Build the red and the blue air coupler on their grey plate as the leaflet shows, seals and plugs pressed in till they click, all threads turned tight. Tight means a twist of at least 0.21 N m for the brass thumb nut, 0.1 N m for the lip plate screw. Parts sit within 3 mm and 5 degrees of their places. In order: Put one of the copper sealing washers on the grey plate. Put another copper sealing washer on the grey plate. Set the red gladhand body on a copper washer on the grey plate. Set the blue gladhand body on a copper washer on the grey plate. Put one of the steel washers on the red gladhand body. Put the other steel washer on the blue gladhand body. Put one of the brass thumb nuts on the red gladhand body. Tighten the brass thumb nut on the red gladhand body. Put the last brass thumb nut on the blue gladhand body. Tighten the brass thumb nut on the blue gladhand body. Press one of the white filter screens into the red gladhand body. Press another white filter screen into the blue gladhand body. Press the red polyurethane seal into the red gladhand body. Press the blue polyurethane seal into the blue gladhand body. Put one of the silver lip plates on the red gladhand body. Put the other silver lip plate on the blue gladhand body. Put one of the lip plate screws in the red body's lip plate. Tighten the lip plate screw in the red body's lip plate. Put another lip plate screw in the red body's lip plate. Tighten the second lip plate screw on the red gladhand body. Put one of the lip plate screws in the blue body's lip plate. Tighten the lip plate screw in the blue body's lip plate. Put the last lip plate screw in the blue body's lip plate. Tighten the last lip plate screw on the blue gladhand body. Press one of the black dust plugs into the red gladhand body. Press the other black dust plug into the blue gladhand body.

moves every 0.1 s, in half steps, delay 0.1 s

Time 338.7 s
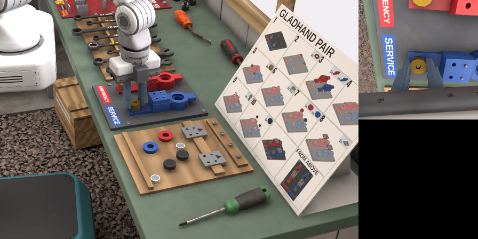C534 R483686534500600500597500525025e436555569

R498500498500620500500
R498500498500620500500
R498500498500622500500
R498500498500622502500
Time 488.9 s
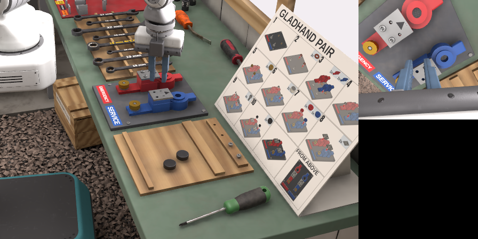C534 R500676544500600500600500498018e439554577

R555498439500422500500
R555500439500422500500
R554500437498422500500
R555500439498422498500
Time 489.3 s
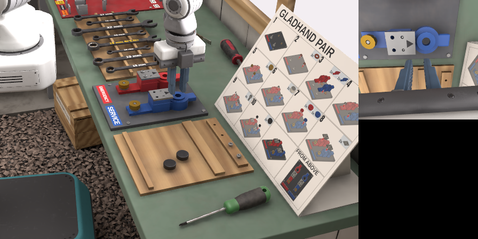C534 R510676533500600501589500546018e445559571

R555500439500422498500
R555500439500422500500
R555500439500422500500
R555500441498422500500
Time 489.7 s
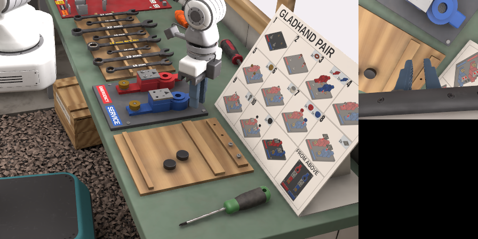C534 R523676519500600501544499590018e455570562

R555500439498422498500
R553502442500422498500
R550506444500426500500
R541516452500436500500
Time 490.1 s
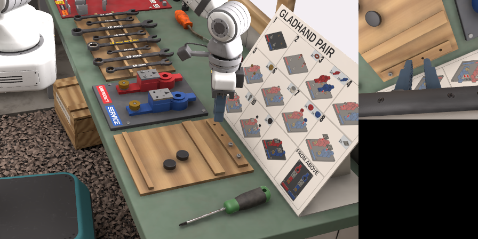C534 R534676506500600501490499599018e463583555

R533528464498452498500
R520540477498472498500
R510544490
R503530497
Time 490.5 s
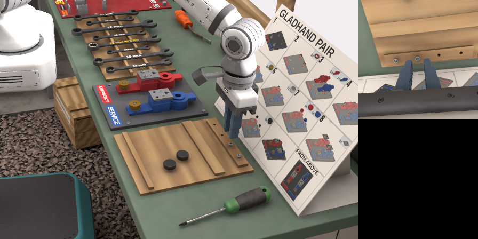C534 R539684501500600500467500594018e467592551

R500512500
R498502500
hold
hold
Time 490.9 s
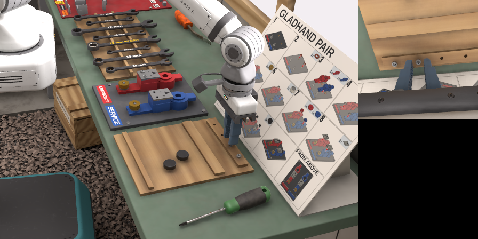C534 R539686501500600500467500594018e468593550

hold
R500504500
R500510500
R500516502
R500516502
